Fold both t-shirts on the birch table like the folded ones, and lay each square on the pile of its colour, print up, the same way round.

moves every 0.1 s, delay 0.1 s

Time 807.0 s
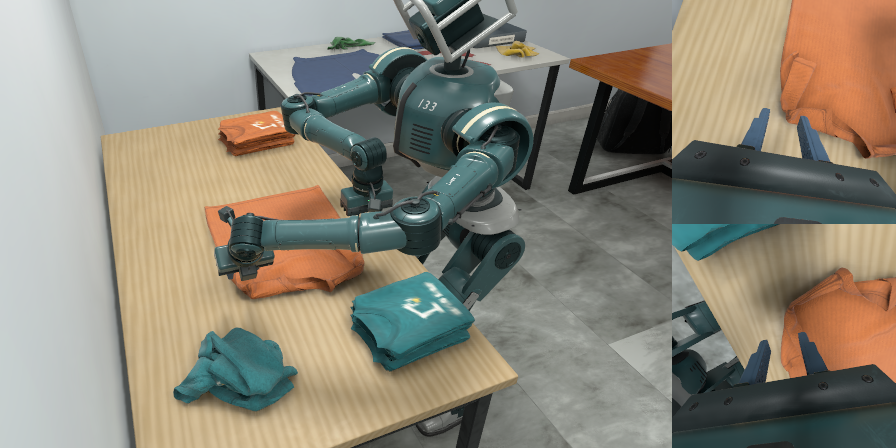C535 R521687502499600503407500464040e480637563 L452687468478583551593503536039e539635437

hold
R497502503500500500515 L499501506498500499525
R492504508 L498503516496500498500
R488505512 L497505523494500497500
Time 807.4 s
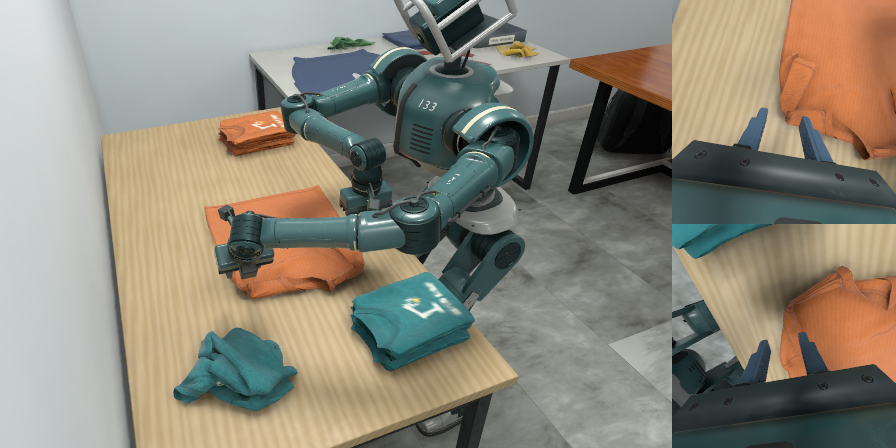C535 R520687503499600503407500464044e480637564 L451687470478584550593503536049e538634438

R487506513499500500500 L497505525493500497500
R487506512 L498505524494500497500e489492510
R487506512 L498506524494500497500e487491512
R487506512 L497505524494500497500
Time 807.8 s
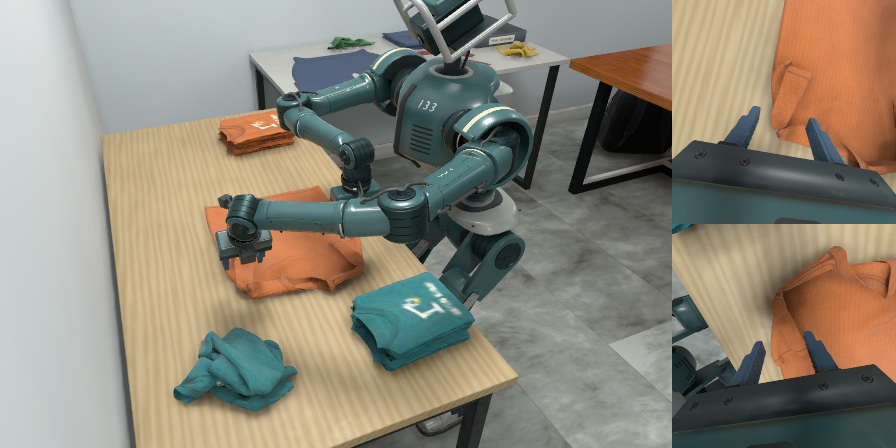C535 R513690509499600502407500464055e476638572 L450690482483590540593502536064e532631443

R487506512499500500500 L497505524493500497500
R487507512 L497506523493500497500
R487508512499500499500 L497507523494500497500
R489510511 L498511521494500498500
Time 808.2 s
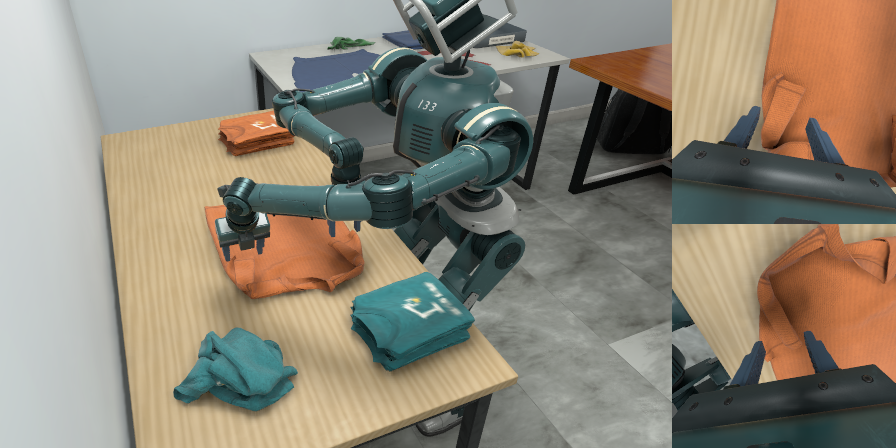C535 R508693515500600500407500464055e473640580 L449693493487594531593501536064e525629451

R491514511 L498514518494500498500
R492518509 L498517515495500498500
R494521507 L498520512496500498500
R496523505 L499522509497500499500
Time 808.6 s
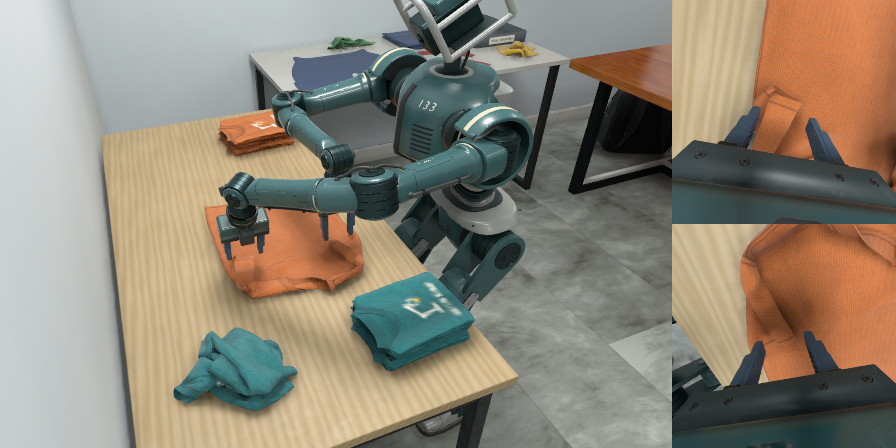C535 R504701519500600500407500464055e472644586 L448700500491597524594500535064e521631458

R498525504 L499523505
R498519502 L499518503
R499508501 L500508501
hold
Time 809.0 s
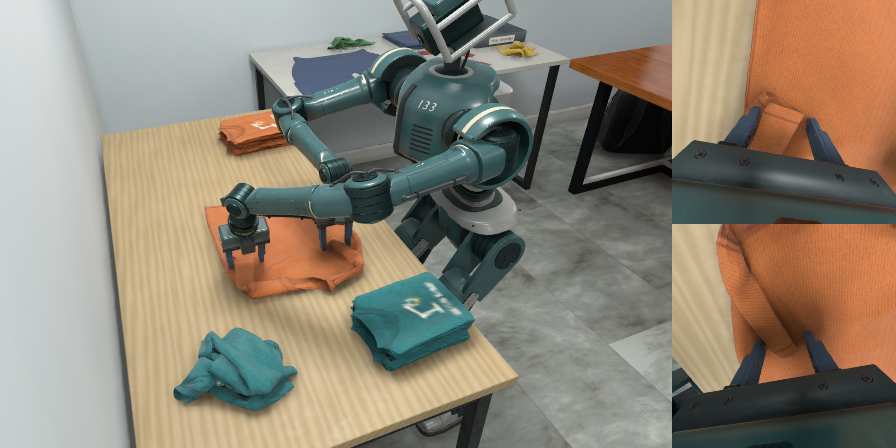C535 R503708520500600500407500464055e472647587 L448708501491597522593501536064e519635461

L500500500
hold
R501500500500500500490 L499500500500500500460
R503500501500500500490 L497500499500500500460
R504500501500500500490 L495500498500500500460
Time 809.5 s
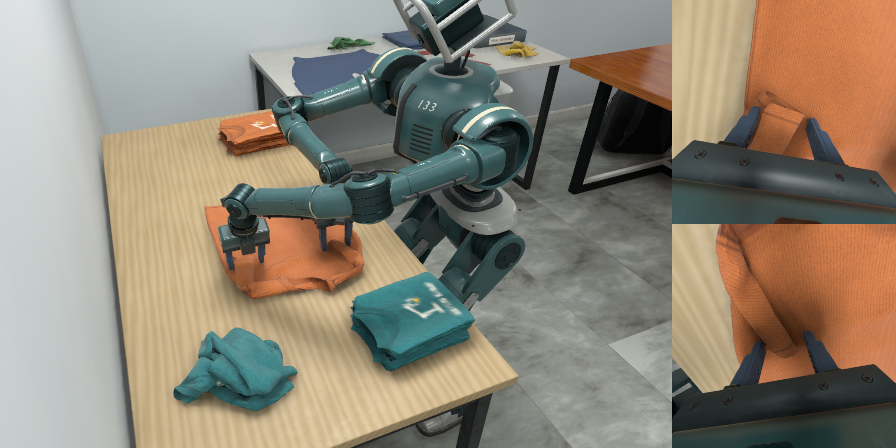C535 R504708520500600500407500464046e472647587 L447708501490597522593501536057e519635461

R504500501500500501460 L495500498500500500490
R504500502500500500460 L495500498500500500490
R504500502500500500500 L495500498500500500490
R504500501 L495500499500500500490
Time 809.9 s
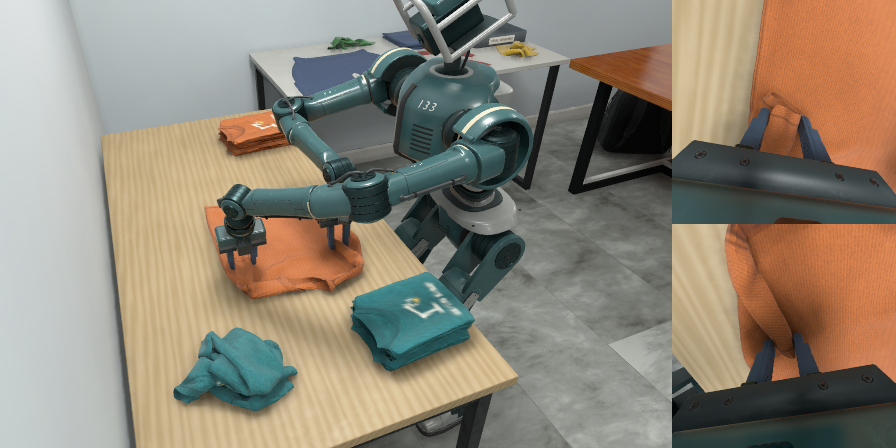C535 R505708521500600500406500465019e472648587 L445708500490597522593501536033e518636463

R505500501 L495500498500500500490
R504500502 L495500498500500500490
R504500502 L495500498500500500490
R504501501 L496500498500500500491
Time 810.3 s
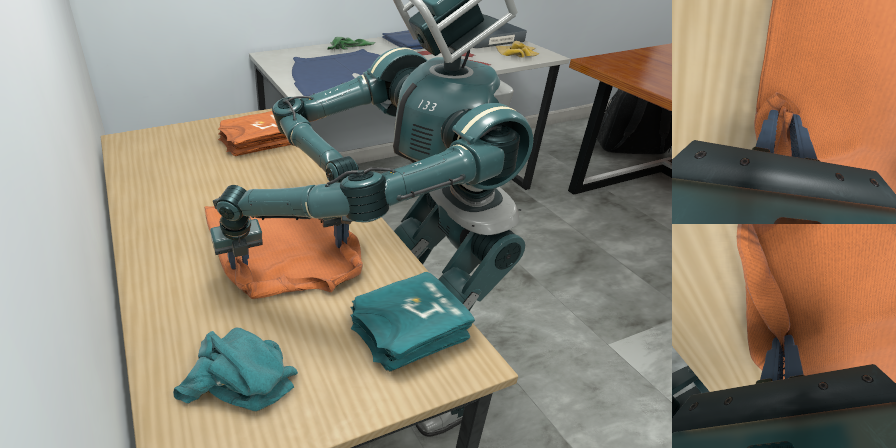C535 R507708521499600500406500465004e472648587 L443708500491597522593501536014e517637465

L498500499500500500494
hold
R500500500
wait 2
R505492501501500497500 L496493497498499504500
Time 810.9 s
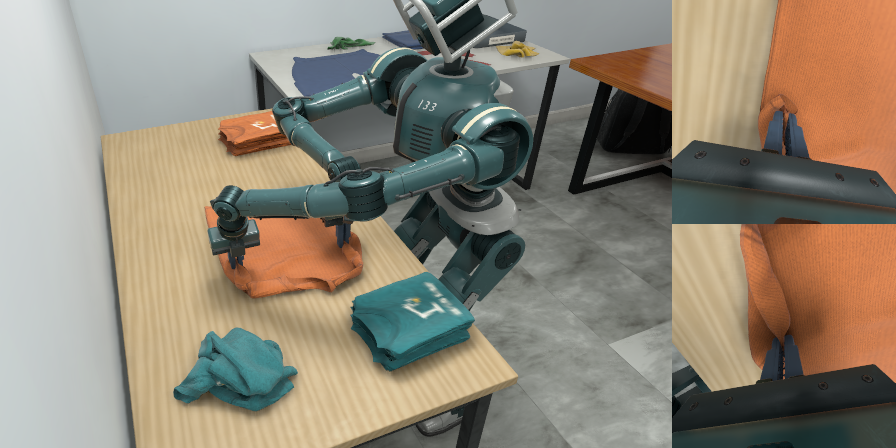C535 R508708521499600500407500464004e472648586 L442708499491597523593501536006e517637466

R511484502502500495500 L492485494497499508500
R513482503502500495500 L490483492496499510500
R514483503502500494500 L489485492496499510500
R517487503502500493500 L487488491495499509500
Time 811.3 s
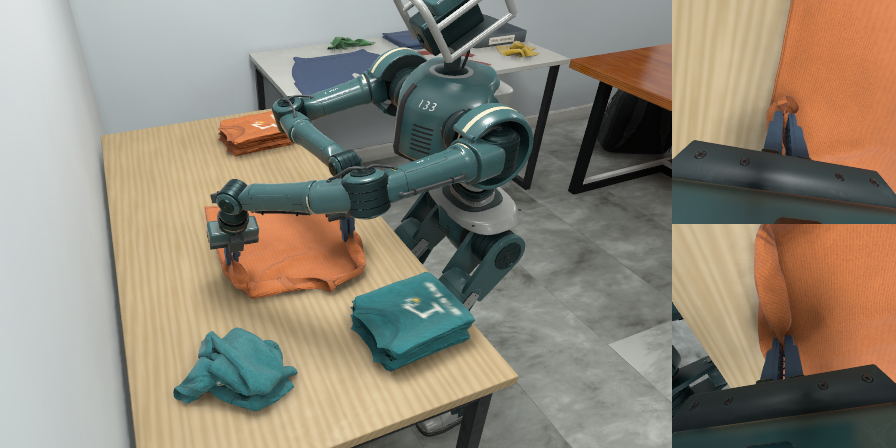C535 R513702522506600503407507464004e472646586 L439702497479596517592513537006e519631461

R519492504502500493500 L486493489494498509500
R520496504503500492500 L485497489493498509500
R522499504503500492500 L484499487493499508500
R523501504503500492500 L482500487493499508500
